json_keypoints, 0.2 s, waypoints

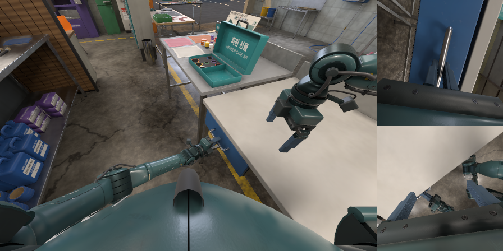R 366 -275 995, 1 0 -100, -100 9 -1, 110. L 524 -155 732, 59 -79 -17, 6 -17 98, 12. Base. Head 0 48. Camera 107 1 1312, 67 0 -74, 0 -100 0
{"right": {"points": [364.9, -275.3, 1115.3, 430.8, -280.8, 995.9, 301.3, -269.7, 994.7]}, "left": {"points": [452.9, -60.6, 753.2, 524.7, -158.0, 748.3, 522.6, -152.6, 716.6]}, "base": [0.0, 0.0, 0.000], "head": [0.000, 0.837]}

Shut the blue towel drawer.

{"right": {"points": [365.6, -276.1, 1114.8, 431.4, -281.5, 995.4, 301.9, -270.4, 994.3]}, "left": {"points": [453.9, -62.8, 753.7, 526.3, -161.9, 758.0, 523.0, -153.0, 707.1]}, "base": [0.3, -0.4, -0.001], "head": [-0.003, 0.836]}
